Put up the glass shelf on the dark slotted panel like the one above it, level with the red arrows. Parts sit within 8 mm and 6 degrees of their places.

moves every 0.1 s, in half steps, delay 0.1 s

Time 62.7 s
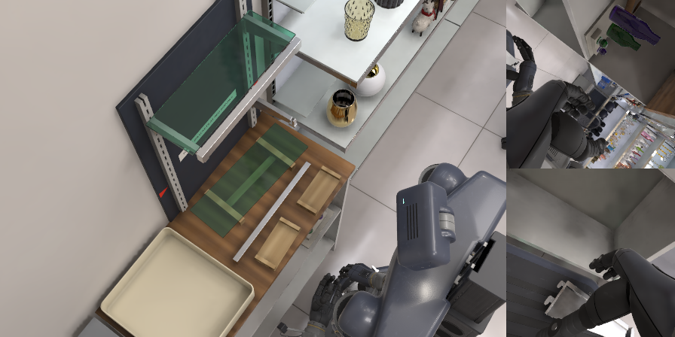C563 R563999404487599495427494568096t554475612i522601626m504606629r487598624l472585609e638954402 L535978383544439566497426433048t515485624i521421625m504422625r488421622l472419609e576952308

R513510500i500503499m500508498r499508498
R513510500498498501500m500508498r499508498
R510508500i500503499m500508498r499508498
R506504501i500503499m500508497r500508497
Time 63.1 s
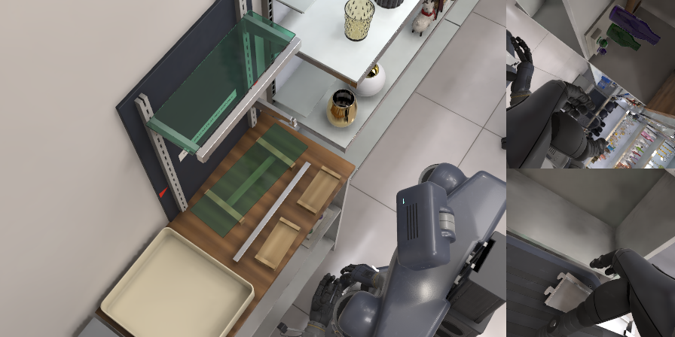C563 R566999404486599494426494567096t554474612i522603625m504616626r486609621l472585609e638955404 L535978383544439566497426433048t515485624i521421625m504422625r488421622l472419609e576952308

R503502500i500503499m500508497r500508497
Ri500503499m500508497r500508497
Ri501503499m500507497r499507497
Ri501503499m500505497r499507496
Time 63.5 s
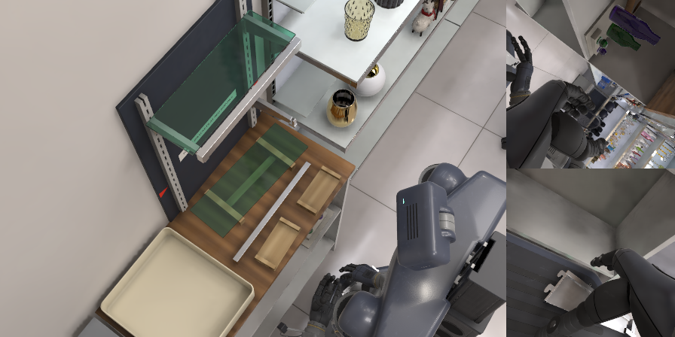C563 R566999404486599494426494567096t554474611i522606624m504627623r486619617l472585609e638955405 L535978383544439566497426433048t515485624i521421625m504422625r488421622l472419609e576952308

Ri500503498m500504497r499507496
R500504500i500503499m500504497r499507496
R500508500i500503499m500505497r500506496
R498512501m500504497r500504497
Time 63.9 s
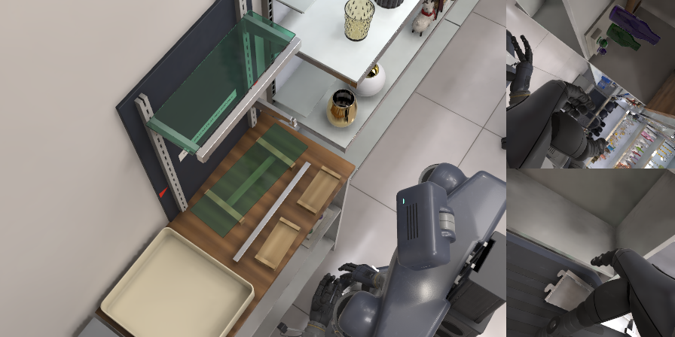C563 R566999404486599494426494567096t554473611i522608623m504631619r485627613l472585609e637955405 L535978383544439566497426433048t515485624i521421625m504422625r488421622l472419609e576952308

R500514500i500503499m500503498
R499512498i500503499
R500508500i500503499
R500504500i500503499
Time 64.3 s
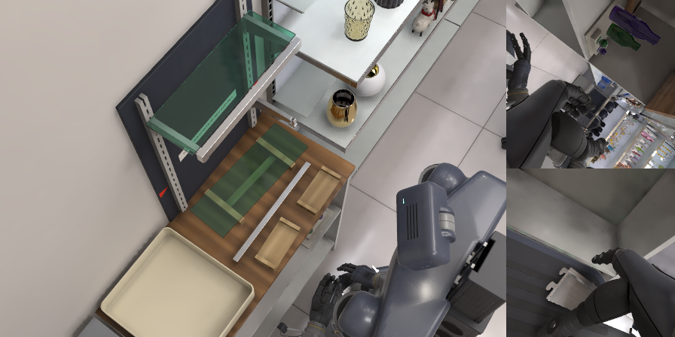C563 R566999404486599494426494567096t554473611i523613621m504635617r485630611l472585609e634957406 L535978383544439566497426433048t515485624i521421625m504422625r488421622l472419609e576952308

R500502500i500503499
Ri500503499
Ri500503499
Rt496505504i499495502m500494503r501494504
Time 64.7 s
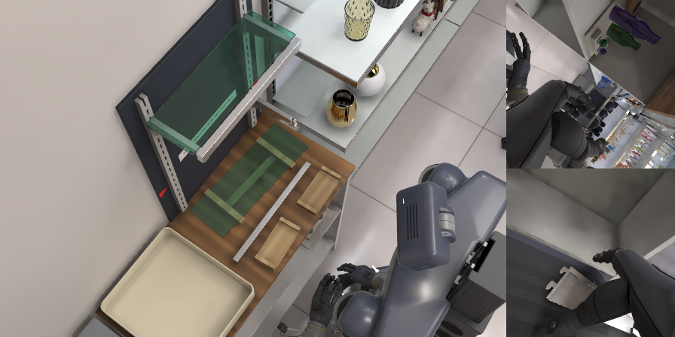C563 R566999404486599494426494567096t554473611i523616620m504635617r485630611l472585609e634957406 L535978383544439566497426433048t515485624i521421625m504422625r488421622l472419609e576952308

Rt493513508i499493503m500493504r502493504
Rt493513508i500493503m499492504r501493504
Rt490508506i500493503m499492504r499493504
Rt489503503i500493502m499492503r498493504
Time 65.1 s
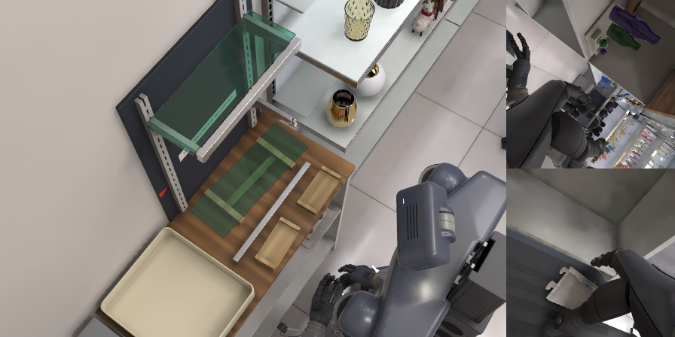C563 R566999404486599494426494567096t545485620i522605625m503625622r486621616l472585609e634957406 L535978383544439566497426433048t515485624i521421625m504422625r488421622l472419609e576952308

Rt490501502i500493502m500492503r499493503
Rt490500502i500493502m500492503r500492503
Rt489502502i500493502m500492503r501492503
Rt489501501i500497500m500492502r501492503
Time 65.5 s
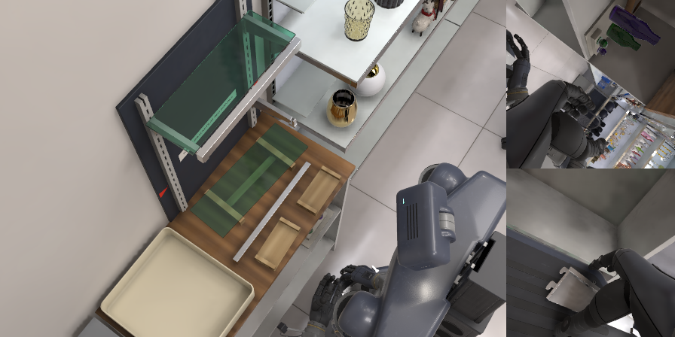C563 R566999404486599494426494567096t531486622i522595627m503615626r485611620l472585609e634957406 L535978383544439566497426433048t515485624i521421625m504422625r488421622l472419609e576952308

Rt490501501i500502500m500492502r501492502
Rt487501500m500492501r500492502
Rm500492501r500492502
Ri500499500m500492501r500492501
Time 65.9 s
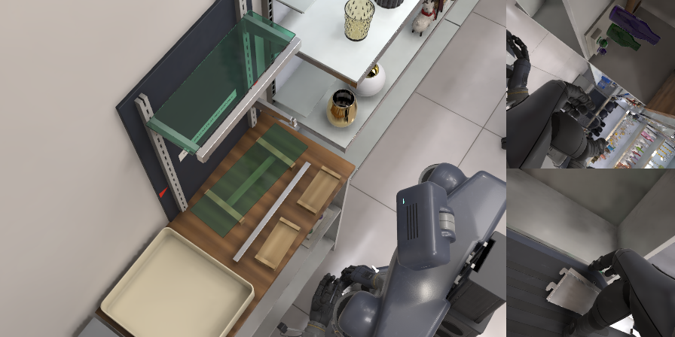C563 R565999404486599494426494567096t519486622i522597627m503607627r486601623l472585609e634957406 L535978383544439566497426433048t515485624i521421625m504422625r488421622l472419609e576952308

Rt496510502i499503499m500499499r502500499
Ri500496501m500492501r501492501
Rt497511502i500495501m500492501r500492501
Rt498511502i500495501m500492501
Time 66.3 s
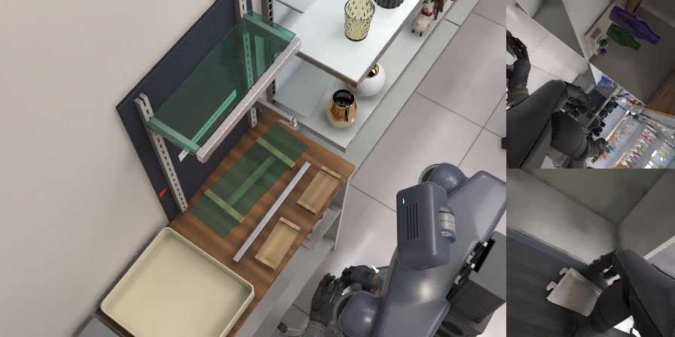C563 R565999404486599494426494567094t517489623i522594628m504602627r487592624l472585609e634957406 L535979383544439565497426433048t515485624i521421625m504422625r488421622l472419609e576952308

R501504502500498500500i501500500m500492501r500492500
Ri500499500m500492501r500492500
R502506499500500500500i500499500m500492500r500492500
Rm500492500r501492500
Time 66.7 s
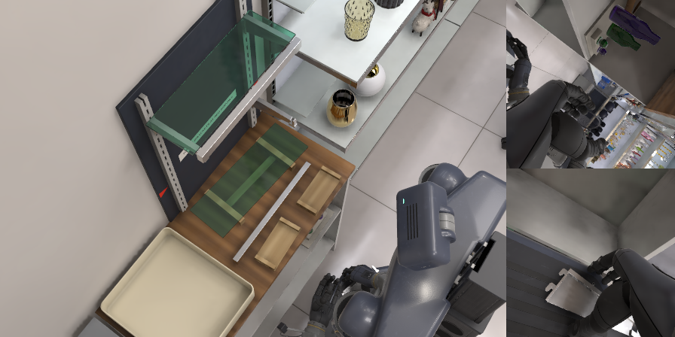C563 R565999404487599494426494567087t516492624i522591628m504598628r487582624l472585609e634957406 L535979383544439566497426433048t515485624i521421625m504422625r488421622l472419609e576952308

R504506499i500499500m500492500r501494499
Rm500492500
Ri500498500m500492500r500497499
Rm500492500r500497499
Ri500498500m500492500
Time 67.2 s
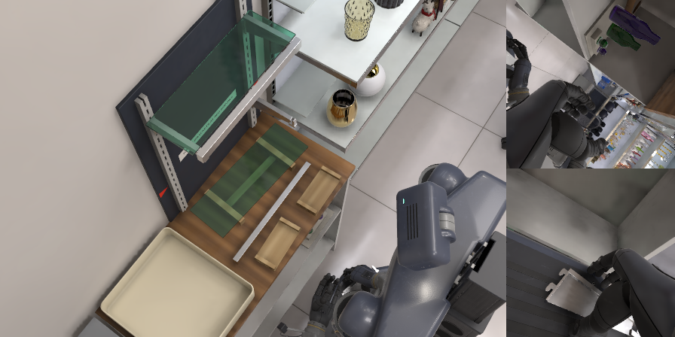C563 R565999404487599494426494567083t516493624i522589628m504592627r487575623l472585609e635956406 L535979383544439565497426433048t515485624i521421625m504422625r488421622l472419609e576952308

Rt499510501i500503499m500495499r500494499
Ri500495500m500492499r500494499
Rt499511501i500494500m500492499
Ri500493501
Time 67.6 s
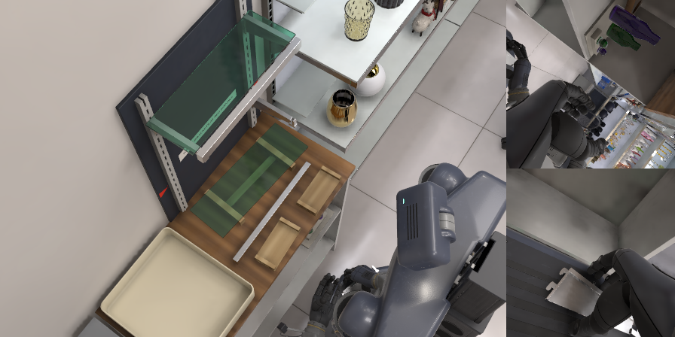C563 R566999404487599493426495567076t516495624i522585628m504586626r487569622l472585609e635956406 L535979383544439565497426433048t515485624i521421625m504422625r488421622l472419609e576952308

Ri500495500m500494500r500499500
Rm500495500
Ri500499499m500495500
Ri500499500m500495500
Ri500498500m500495500
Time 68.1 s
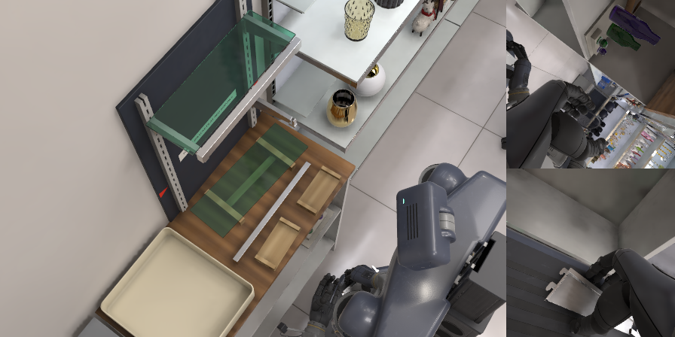C563 R566999404487599493426495567067t515497624i522580627m504579626r488568622l472585609e635956406 L535979383544439566497426433048t515485624i521421625m504422625r488421622l472419609e576952308

Ri500497500m500495500
Ri500499500m500495500
Ri500499500m500495500
Rm500495500
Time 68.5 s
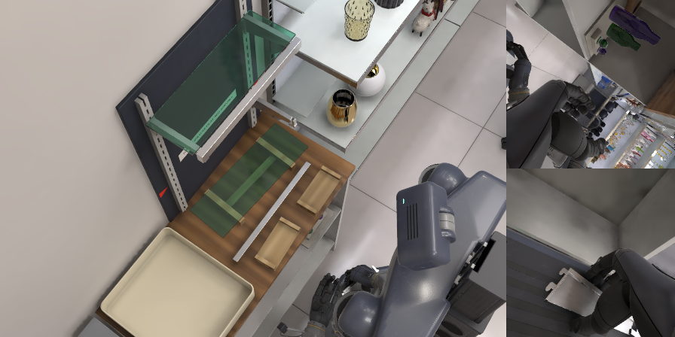C563 R566999404487599493426495567063t515498624i522578628m504575626r488568622l472585609e635956406 L535979383544439566497426433048t515485624i521421625m504422625r488421622l472419609e576952308

Rt500511501m500495500r500496501
Rt499518501i500493500m499496501r499496501
Rm499496501
Rt500518501i500493500r500496500
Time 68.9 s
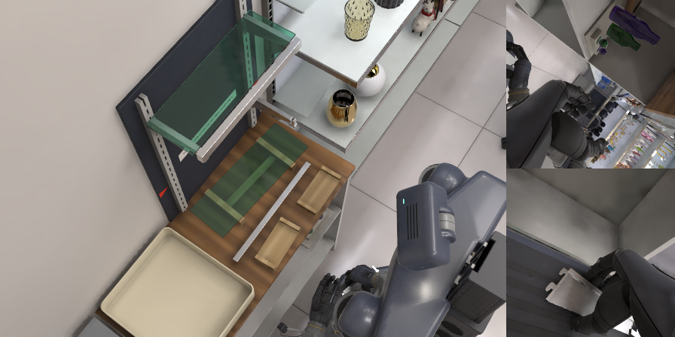C563 R565999404487599493426495567056t514502624i522574628m504572626r487565623l472585609e635956406 L535978383544439565497426433048t515485624i521421625m504422625r488421622l472419609e576952308

R503508500t501517500i500493499m500496501r500496501
Ri500492499
Rm500496500r499495500
Ri500492499m500495500r500494499
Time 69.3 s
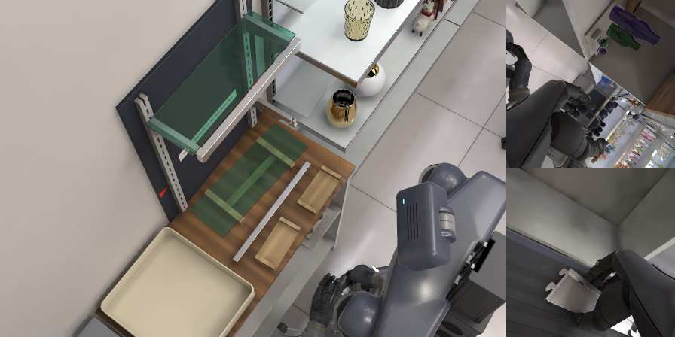C563 R565999404487599493426494567048t515506625i522569628m504569627r486563624l472585609e635956406 L535979383544439565497426433048t515485624i521421625m504422625r488421622l472419609e576952308

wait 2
Rt500516499m500495499
Rr500496499
Ri500493498m500495499
Rm500495499r501496498
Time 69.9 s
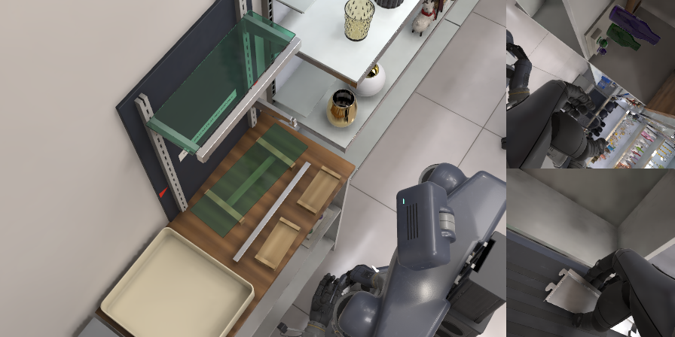C563 R565999405487599494426494567047t515506625i522569627m504566627r486562624l472585609e635956406 L535978383544439565497426433048t515485624i521421625m504422625r488421622l472419609e576952308

Rt500514500
R506506498
R506502498r500496499
R506498498m500495500
R503492498e508496504
R500486500m500494499
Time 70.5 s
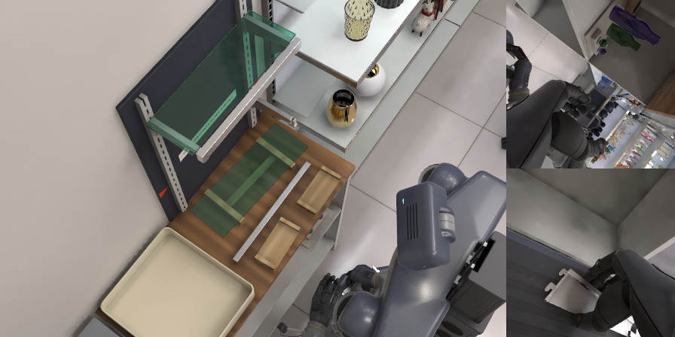C563 R566999404487599493426495567046t515506625i522568627m503565628r486562624l472585609e636956406 L535978383544439566497426433048t515485624i521421625m504422625r488421622l472419609e576952308

R500484500m501494498
R500484500t501508500i499494499m501494498
R497484500t501509500r500497499
R499488498
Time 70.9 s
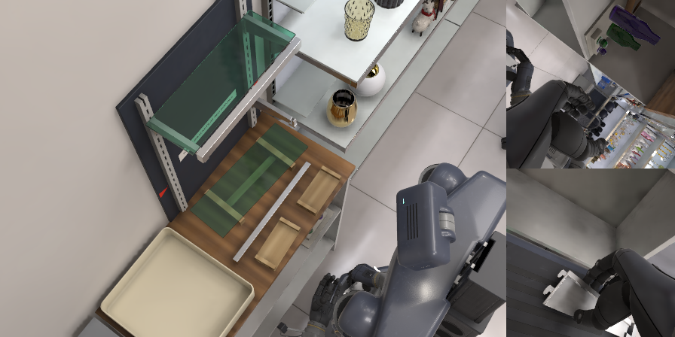C563 R566999404487599493426495567037t515511625i522564627m504562627r486559623l472585609e639954404 L535978383544439566497426433048t515485624i521421625m504422625r488421622l472419609e576952308

R502492499t501511500r500497499
R501496502t501512500i500495499
Rt500513499m500495498r500497499
Ri500494498
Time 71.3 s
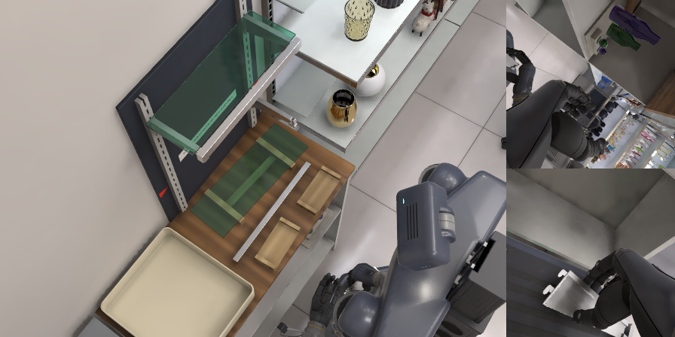C563 R566999404487599493426494567037t515511626i522564627m504561627r486558623l472585609e640954404 L535978383544439566497426433048t515485624i521421625m504422625r488421622l472419609e576952308

Rr500497499
R500502500t500514499r500496499
R500506500
R500512500
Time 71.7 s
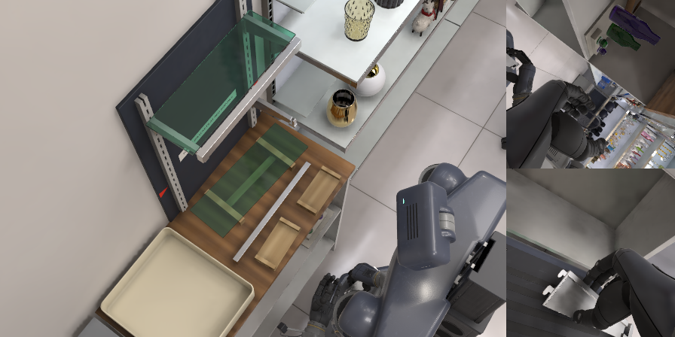C563 R566999404487599493426494567037t515510626i522563626m504560627r485557622l471584609e639954404 L535978383544439566497426433048t515485624i521421625m504422625r488421622l472419609e576952308

R500514500
R500512500
R500508500
hold
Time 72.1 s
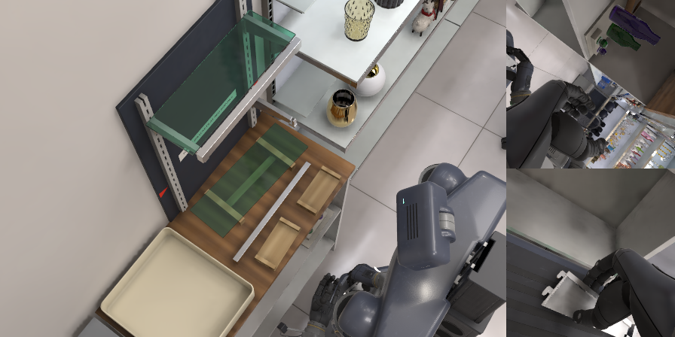C563 R566999404487599494426494567037t515510626i522563626m504560626r485556622l471584609e637955405 L535978383544439566497426433048t515485624i521421625m504422625r488421622l472419609e576952308

R502502499
hold
hold
Rt506487499i500504500m500504500r500504500
Rt505482498i500508501r501505501
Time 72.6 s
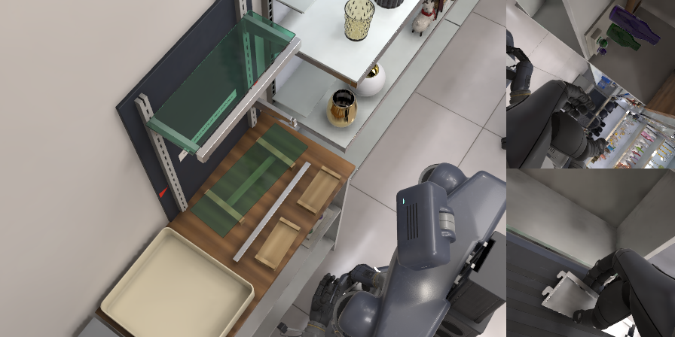C563 R566999404487599493426495567038t516509626i522564626m504561626r485557622l471585609e637955405 L535979383544439566497426433048t515485624i521421625m504422625r488421622l472419609e576952308

Rt505482498m500508502r500508502
Rt505486497i500508501m501508502r500508502
Rt506495499i500508501m501508502r501508502
Rt506502501i499508501m500508502r501508502
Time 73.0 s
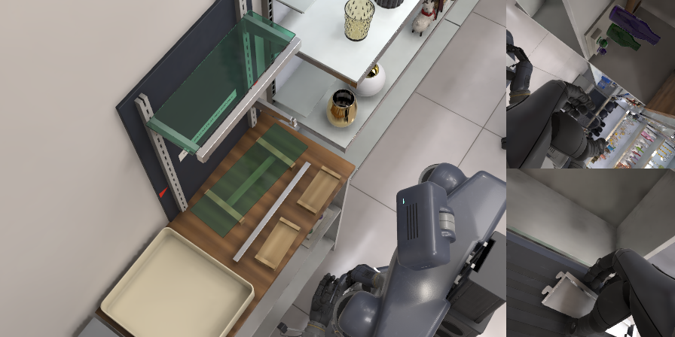C563 R566999404487599493426495567069t524489623i522574627m505571628r486567625l472585609e637955405 L535978383544439566497426433048t515485624i521421625m504422625r488421622l472419609e576952308

Rt505506501i499508500m500508501r502508501
Rt506505500i500508500m500508501r501508501
Rt506503500i500508500m500508501r501508501
Rt505501500i500508500m500508501r500508501
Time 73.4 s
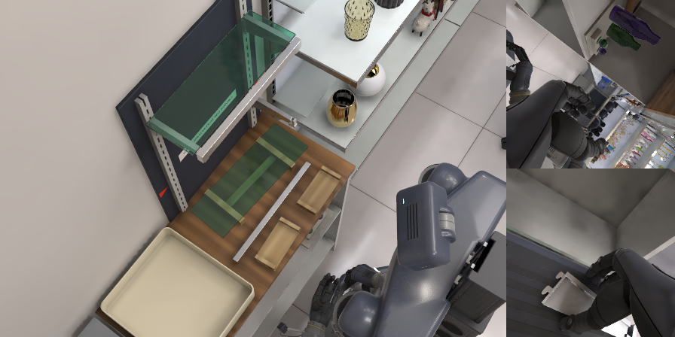C563 R566999404487599493426494567073t531495624i522585628m505581630r488577626l472585609e637955405 L535978383544439566497426433048t515485624i521421625m504422625r488421622l472419609e576952308

Rt505501499i500508499m500508500r500508500
Rt505501499i500508499m500508500r500508500
Rt508500499i501511498m500511500r500511499
R502500499t507500499i501511498m500511500r500511499
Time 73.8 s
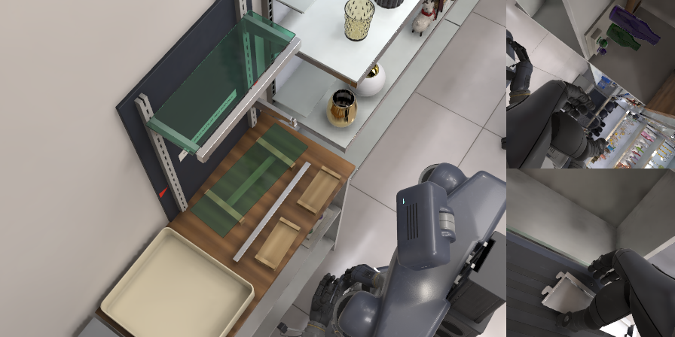C563 R566999404487599493426494567084t538496623i522596627m505592631r488588627l472585609e637955405 L535978383544439566497426433048t515485624i521421625m504422625r488421622l472419609e576952308

R503500498t507500498i501509497m500511499r499511499
R506500495t506500498i500506498m500511498r499511498
R510500493500502500500m500511498r499511498
R511500492m500511497r499511497
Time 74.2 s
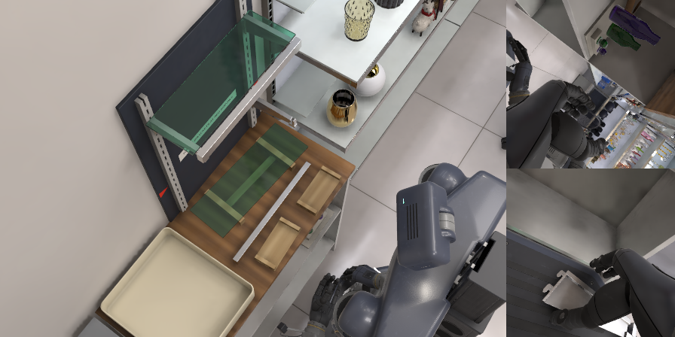C563 R567999403487599494426494567095t547496621i522605625m504607629r487603625l472585609e637955405 L535978383544439566497426433048t515485624i521421625m504422625r488421622l472419609e576952308

R511498492t501500500i500504498m500511497r499511496
R510498493i500504498m500511496r499509496
R510498493499502498500m500511496r500508496
R511500494m500511495r500508496
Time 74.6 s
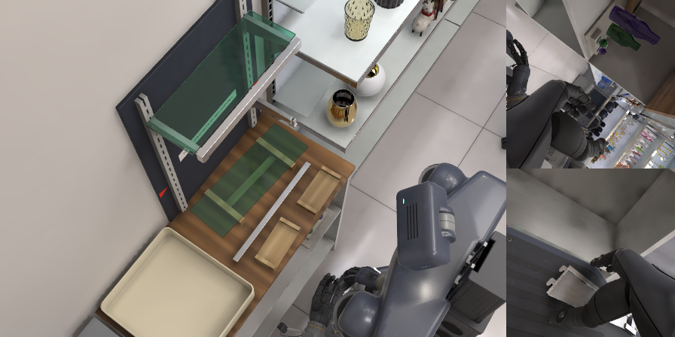C563 R569999402487599493427495568096t548496621i522605624m504621624r486616620l472585609e638954404 L535978383544439566497426433048t515485624i521421625m504422625r488421622l472419609e576952308

R511500494t501500500m500510495r500508496
R510498493t502500499m500509495r499508495
R510498493500502500500m500508495r499506496
R506500495t502500499r499506496
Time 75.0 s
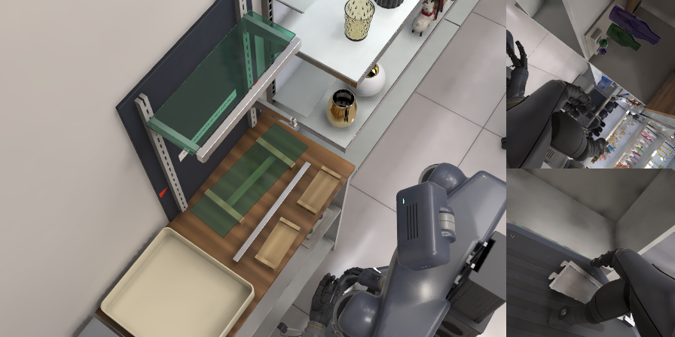C563 R572999400487599493428495569096t549496620i522605624m504634618r485626614l472585609e639954404 L535978383544439566497426433048t515485624i521421625m504422625r488421622l472419609e576952308

R505500496t502500499r500506496
Rm500501499r500504497
Rt502500499
Rt502500500
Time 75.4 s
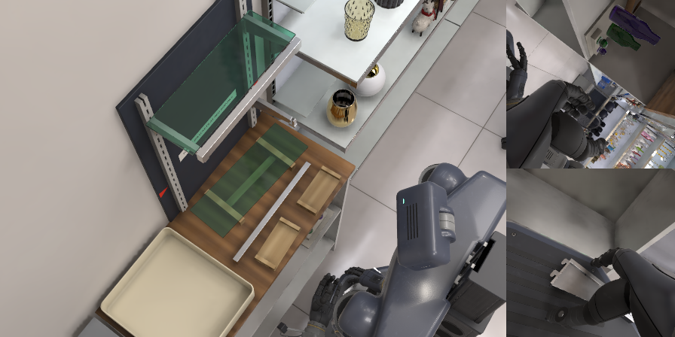C563 R572999400487599493428495569096t552496619i522605624m504636616r485631610l472585609e640954404 L535978383544439566497426433048t515485624i521421625m504422625r488421622l472419609e576952308

Rt500499500
Rt498498501l502499501
Rt495497501l502509497
Rt496498501l501509497
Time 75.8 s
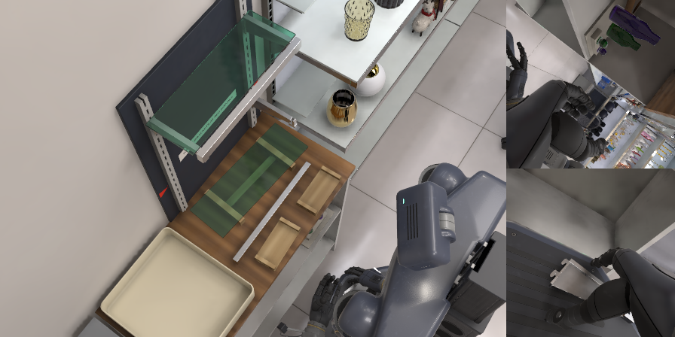C563 R572999400487599493428495569096t550494620i522605624m504636616r485631610l474587609e640954404 L535978383544439566497426433048t515485624i521421625m504422625r488421622l472419609e576952308

Rt498498500l500509497
Rt499498500l498508497
Rl498508497
Rt500498500l498508496
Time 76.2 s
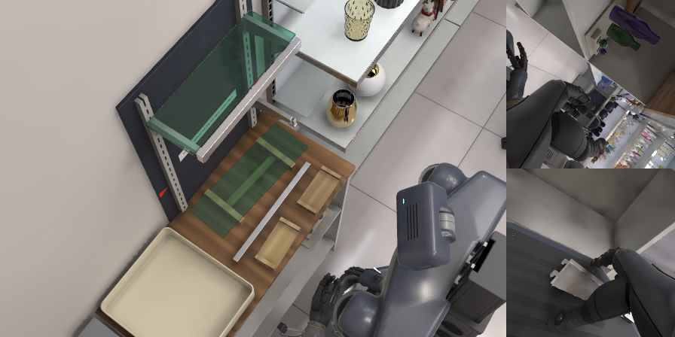C563 R572999400487599493428495569096t548492620i522605624m504636616r485631610l472599605e640954404 L535978383544439566497426433048t515485624i521421625m504422625r488421622l472419609e576952308

Rt500498499l499507497
Rt500498499l499505497
Rt500498499
Rt500497500l499502499
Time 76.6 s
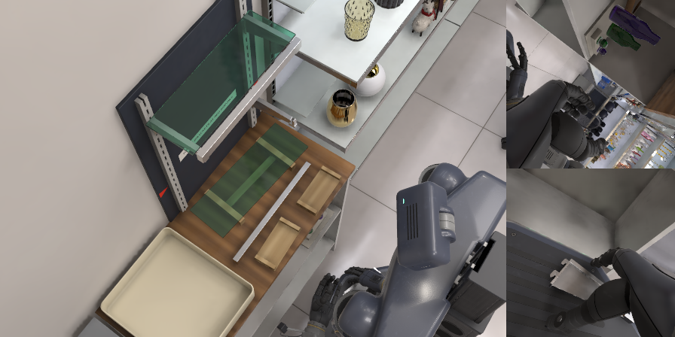C563 R572999400487599493428495569096t548489619i522605624m504636616r485631610l471606601e640954404 L535978383544439566497426433048t515485624i521421625m504422625r488421622l472419609e576952308

Rt500497500l500501500
Rt500499500l500501499
Rt500502500
R500502500
R500506500t500501500l500499501
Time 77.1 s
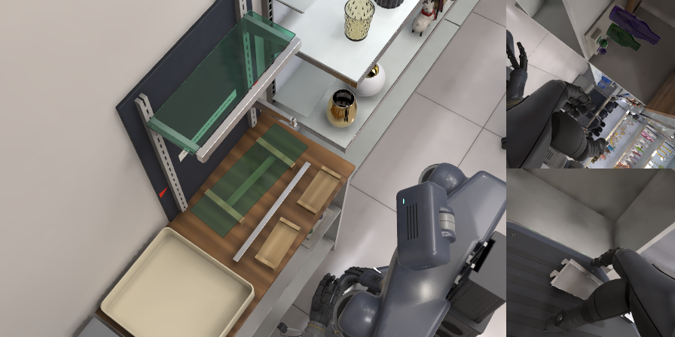C563 R572999400487599493428495569096t548488619i522605624m504636616r485631610l470608600e639954404 L535978383544439566497426433048t515485624i521421625m504422625r488421622l472419609e576952308

R500510500t500499500l501498502
R501512502t500498500l500499501
R501510502l500501499
R500508500t500501500
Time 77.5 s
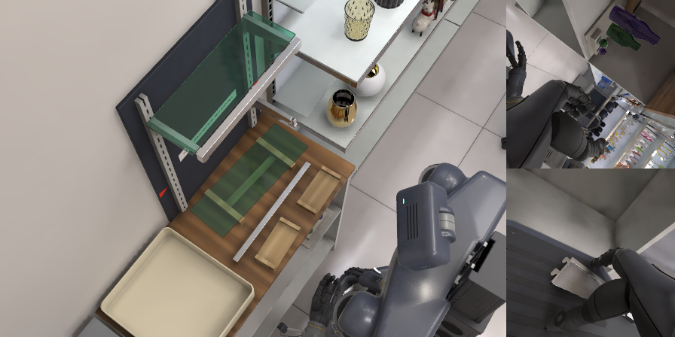C563 R572999400487599493428495569096t548487619i522605624m504636616r485631610l471607601e637955405 L535978383544439566497426433048t515485624i521421625m504422625r488421622l472419609e576952308

Rt500502500
hold
Rt500499500
hold
Rt487499502i499503499m500492504r501494504
Rt487506504m499490506r502491506
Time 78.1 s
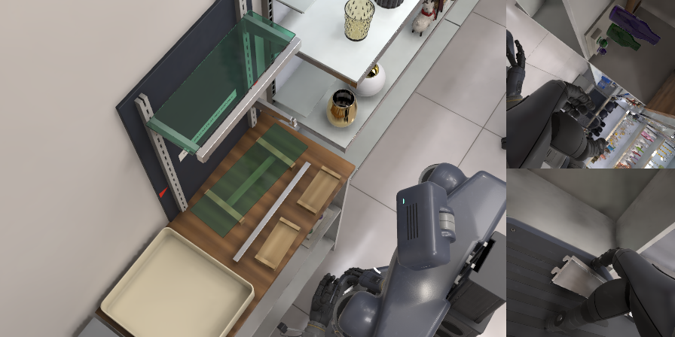C563 R572999400487599493428495569096t547488620i522606624m504636616r485631610l471605602e637955405 L535978383544439566497426433048t515485624i521421625m504422625r488421622l472419609e576952308

Rt487518506i500502499m499490505r501490506
Rt486516505i500499500m500490505r501490505
Rt485511503i500497501m500489504r500490505
Rt486507502i500494502m500489504r500490504
